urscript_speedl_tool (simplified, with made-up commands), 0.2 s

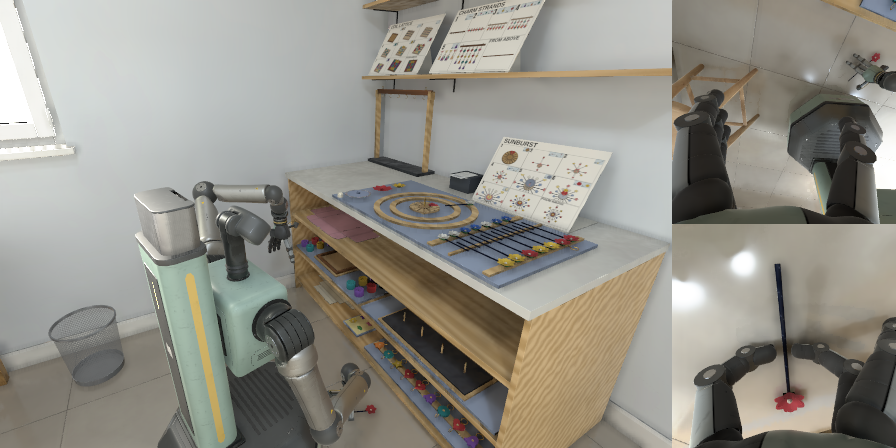R 36 1306 1067, -2 100 5, -9 -5 99, 15, tips 0 -17 129, 23 103 129, 0 15 131, -23 102 129. L -250 723 1407, 0 100 0, 66 0 -76, 126, tips 0 76 145, 23 -74 147, 0 -74 147, -23 -74 147. Base. Camera 1308, -1 38 92, 100 2 0

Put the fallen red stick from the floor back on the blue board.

right: speedl(in_tool([0.000, 0.000, 0.010, 0.00, 0.00, 0.00]), a=5)
right: rq_move(224)
right: set_thumb([0.000, 0.000, 0.000])
right: set_index([0.000, 0.000, 0.000])
right: set_middle([0.000, 0.000, 0.000])
right: set_ring([0.000, 0.000, 0.000])
left: speedl(in_tool([0.000, 0.000, 0.000, 0.00, 0.00, 0.00]), a=5)
left: rq_move(0)
left: set_thumb([0.000, 0.000, 0.000])
left: set_index([0.000, 0.000, 0.000])
left: set_middle([0.000, 0.000, 0.000])
left: set_ring([0.000, 0.000, 0.000])
set_base([0.000, 0.000, 0.00])
